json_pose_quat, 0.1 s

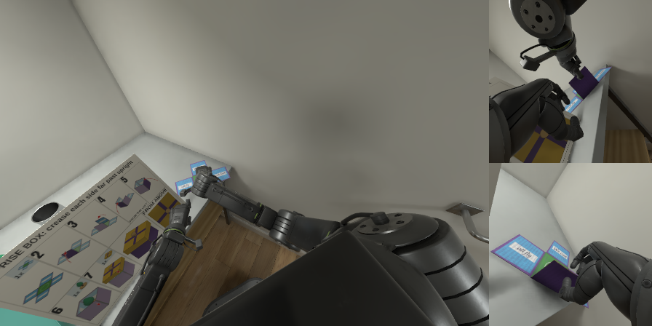R 584 -52 71, 24 -2 -97, 96 -14 24, 11, tips 15 23 90, 14 56 91, 5 36 62, -9 34 54, -18 33 48. L 461 37 66, 44 -17 -88, -82 32 -47, 15, tips 14 -20 90, 14 -59 91, 5 -37 62, -8 -33 56, -18 -33 50. Base. Head -26 49. Camera 123 -34 666, 59 -29 -75, -44 -90 0
{"right": {"position": [0.584, -0.052, 0.071], "rotation": [0.087, 0.752, 0.648, 0.082], "gripper": 0.011, "thumb": [0.015, 0.023, 0.090], "index": [0.014, 0.056, 0.091], "middle": [0.005, 0.036, 0.062], "ring": [-0.009, 0.034, 0.054], "little": [-0.018, 0.033, 0.048]}, "left": {"position": [0.461, 0.037, 0.066], "rotation": [0.140, -0.549, 0.799, -0.200], "gripper": 0.015, "thumb": [0.014, -0.020, 0.090], "index": [0.014, -0.059, 0.091], "middle": [0.005, -0.037, 0.062], "ring": [-0.008, -0.033, 0.056], "little": [-0.018, -0.033, 0.050]}, "base": [0.000, 0.000, 0.000], "head": [-0.451, 0.849]}

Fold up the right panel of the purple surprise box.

{"right": {"position": [0.584, -0.052, 0.092], "ring": [-0.009, 0.034, 0.055]}, "left": {"position": [0.460, 0.037, 0.066], "ring": [-0.008, -0.033, 0.055], "little": [-0.017, -0.033, 0.050]}, "head": [-0.449, 0.848]}
